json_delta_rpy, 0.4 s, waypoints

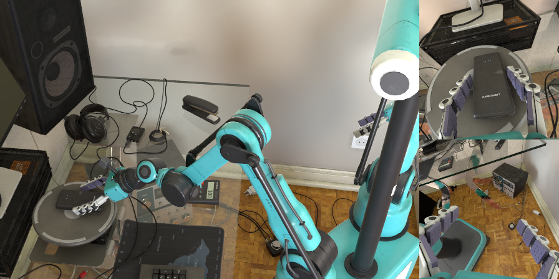R 284 -422 836, 59 54 -61, 36 -84 -40, 116. L 668 404 851, 65 53 -55, 63 -78 1, 75. Camera -420 972 2190, 51 -52 -69, -71 -71 0

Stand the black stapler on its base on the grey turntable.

{"right": {"position": {"x": -0.1, "y": 0.0, "z": 0.0}, "rotation": {"roll": 0.0, "pitch": -0.1, "yaw": 0.0}}, "left": {"position": {"x": 8.9, "y": -11.1, "z": 27.8}, "rotation": {"roll": 0.5, "pitch": 0.3, "yaw": -0.5}}}
